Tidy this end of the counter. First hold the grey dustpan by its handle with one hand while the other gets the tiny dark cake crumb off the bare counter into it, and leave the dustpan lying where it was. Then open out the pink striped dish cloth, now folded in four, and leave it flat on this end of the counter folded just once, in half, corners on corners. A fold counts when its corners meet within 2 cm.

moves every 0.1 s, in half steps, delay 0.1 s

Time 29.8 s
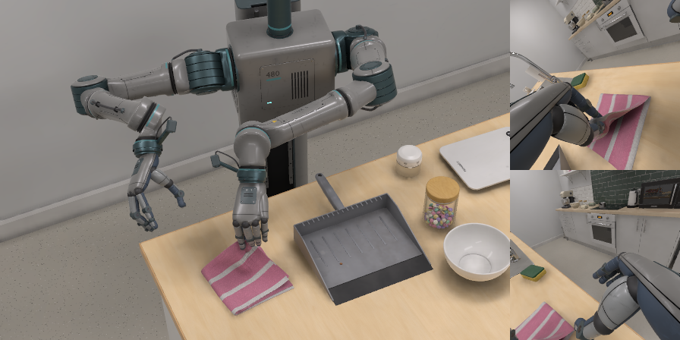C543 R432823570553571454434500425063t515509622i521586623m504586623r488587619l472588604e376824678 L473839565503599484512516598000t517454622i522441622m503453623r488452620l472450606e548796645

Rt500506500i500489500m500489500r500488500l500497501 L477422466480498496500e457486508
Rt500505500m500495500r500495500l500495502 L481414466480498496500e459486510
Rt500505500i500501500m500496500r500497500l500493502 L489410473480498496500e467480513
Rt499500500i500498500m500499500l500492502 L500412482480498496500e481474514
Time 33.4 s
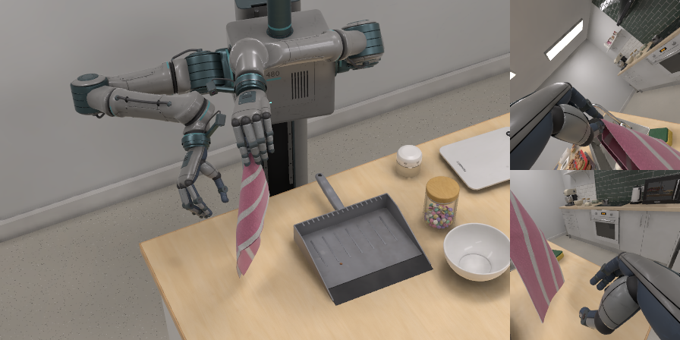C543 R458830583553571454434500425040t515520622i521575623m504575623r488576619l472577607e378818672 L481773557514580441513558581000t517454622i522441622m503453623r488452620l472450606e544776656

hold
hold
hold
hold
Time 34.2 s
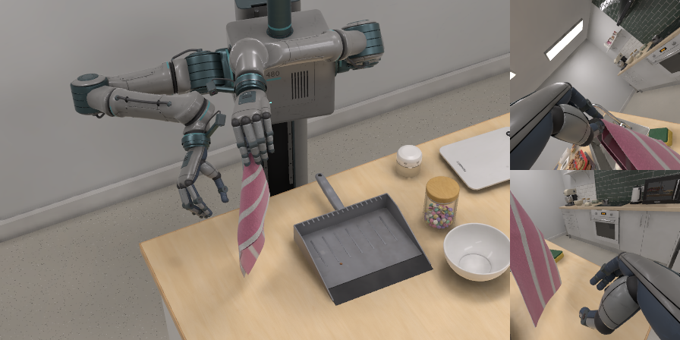C543 R458830583553571454434500425040t515520622i521575623m504575623r488576619l472577607e378818672 L481773557514580441513558581000t517454622i522441622m503453623r488452620l472450606e544776656

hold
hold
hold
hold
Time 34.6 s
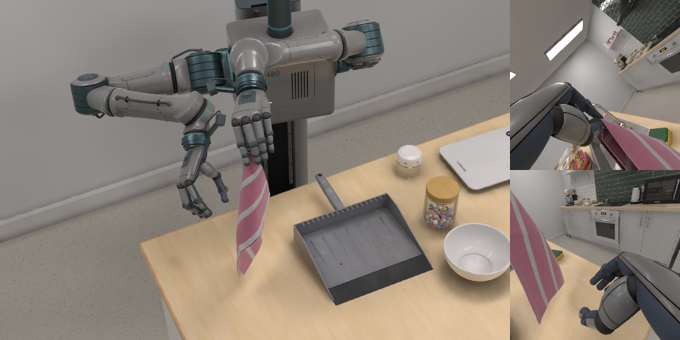C543 R458830583553571454434500425040t515520622i521575623m504575623r488576619l472577607e378818672 L481773557514580441513558581000t517454622i522441622m503453623r488452620l472450606e544776656

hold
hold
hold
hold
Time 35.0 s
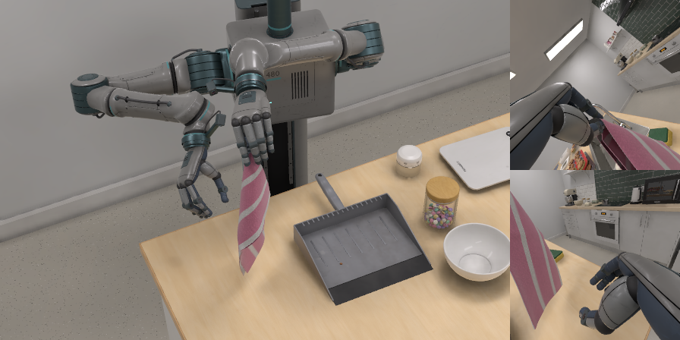C543 R458830583553571454434500425040t515520622i521575623m504575623r488576619l472577607e378818672 L481773557514580441513558581000t517454622i522441622m503453623r488452620l472450606e544776656

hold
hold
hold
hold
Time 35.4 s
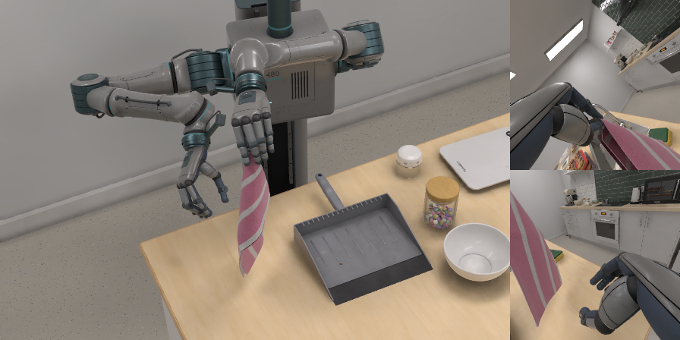C543 R458830583553571454434500425040t515520622i521575623m504575623r488576619l472577607e378818672 L481773557514580441513558581000t517454622i522441622m503453623r488452620l472450606e544776656

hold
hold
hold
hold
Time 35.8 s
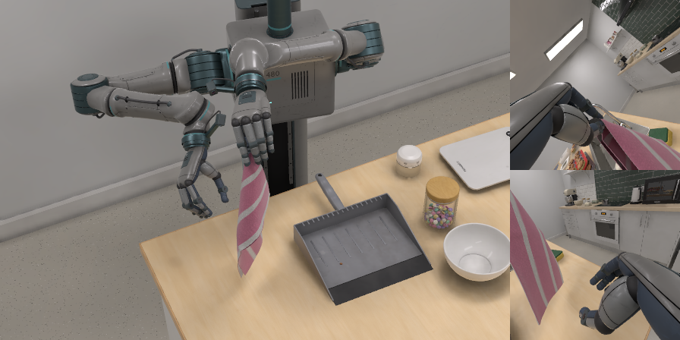C543 R458830583553571454434500425040t515520622i521575623m504575623r488576619l472577607e378818672 L481773557514580441513558581000t517454622i522441622m503453623r488452620l472450606e544776656

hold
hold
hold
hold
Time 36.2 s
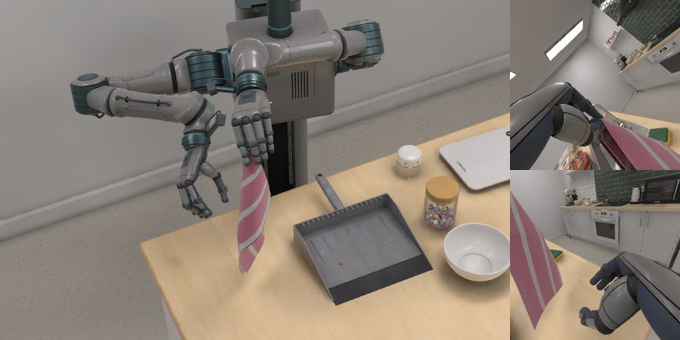C543 R458830583553571454434500425040t515520622i521575623m504575623r488576619l472577607e378818672 L481773557514580441513558581000t517454622i522441622m503453623r488452620l472450606e544776656

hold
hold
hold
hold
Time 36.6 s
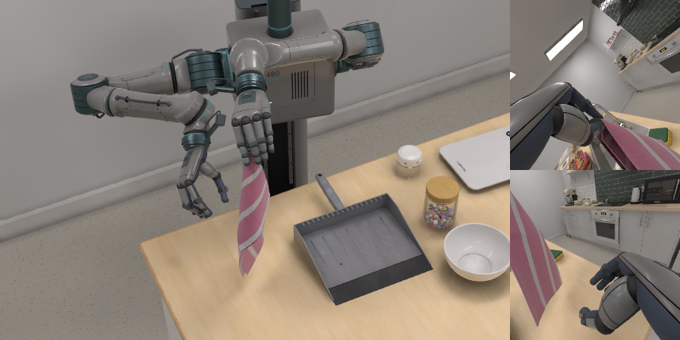C543 R458830583553571454434500425040t515520622i521575623m504575623r488576619l472577607e378818672 L481773557514580441513558581000t517454622i522441622m503453623r488452620l472450606e544776656

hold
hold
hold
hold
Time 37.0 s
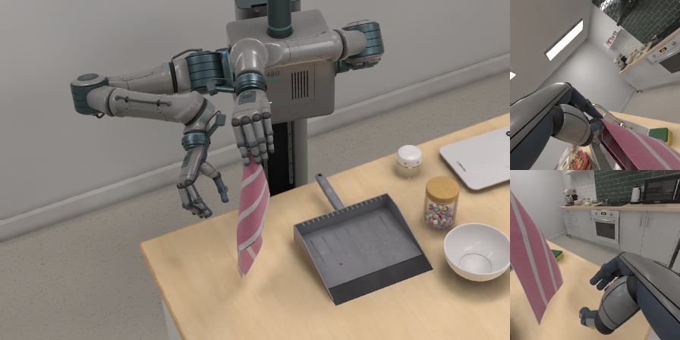C543 R458830583553571454434500425040t515520622i521575623m504575623r488576619l472577607e378818672 L481773557514580441513558581000t517454622i522441622m503453623r488452620l472450606e544776656

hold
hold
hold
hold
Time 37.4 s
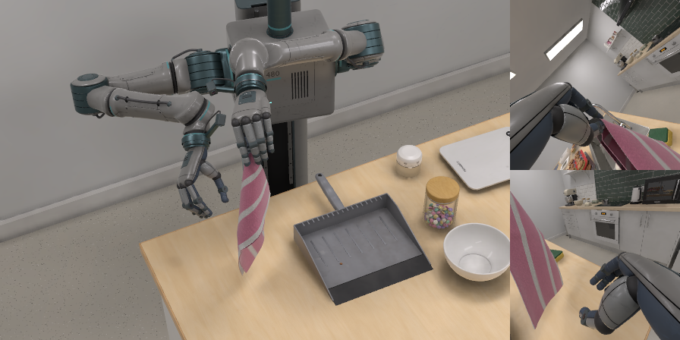C543 R458830583553571454434500425040t515520622i521575623m504575623r488576619l472577607e378818672 L481773557514580441513558581000t517454622i522441622m503453623r488452620l472450606e544776656

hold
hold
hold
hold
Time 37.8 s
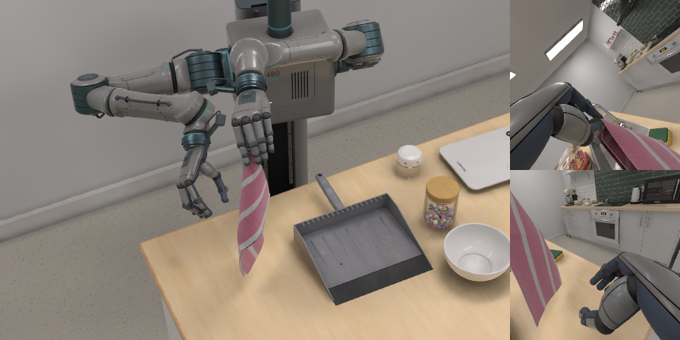C543 R458830583553571454434500425040t515520622i521575623m504575623r488576619l472577607e378818672 L481773557514580441513558581000t517454622i522441622m503453623r488452620l472450606e544776656

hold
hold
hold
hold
